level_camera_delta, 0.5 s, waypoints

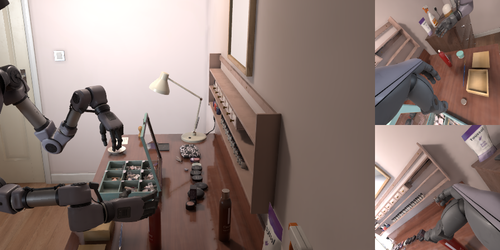R -149 598 1068, 22 17 96, 97 0 -23, 76, tips 15 2 125, 25 92 126, 5 92 125, -15 93 122, -37 92 108. L -319 572 1426, 0 100 0, -73 0 68, 54, tips 15 -12 124, 24 -81 125, 5 -81 125, -11 -40 66, -27 -38 59. Base. Camera 882, 0 32 95, 100 0 0

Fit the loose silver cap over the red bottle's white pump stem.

R500623500500500500499t500500500i500501500m500499500r500500500l500500500 L500623500500500500501t500500500i500500500m500500500r500500500l500500500 B500500500
